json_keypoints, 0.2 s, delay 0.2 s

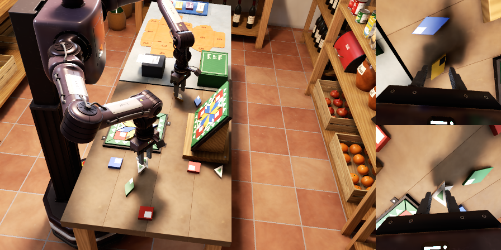R 327 -281 61, 0 -1 -100, -64 -77 1, 33. L 452 186 43, 0 0 -100, -52 -85 0, 50. Base. Camera 421 -1185 1073, 5 74 -67, 100 0 7
{"right": {"points": [327.3, -279.4, 181.4, 344.2, -260.4, 61.2, 310.6, -300.8, 61.6]}, "left": {"points": [452.4, 185.3, 163.4, 434.1, 155.9, 43.3, 470.4, 215.7, 43.5]}, "base": [0.0, 0.0, 0.000]}

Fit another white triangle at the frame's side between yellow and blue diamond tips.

{"right": {"points": [281.9, -166.7, 178.4, 287.0, -144.5, 58.3, 276.3, -190.1, 58.6]}, "left": {"points": [452.4, 185.9, 163.6, 434.1, 156.2, 43.6, 470.5, 216.0, 43.7]}, "base": [-0.1, 0.0, 0.000]}
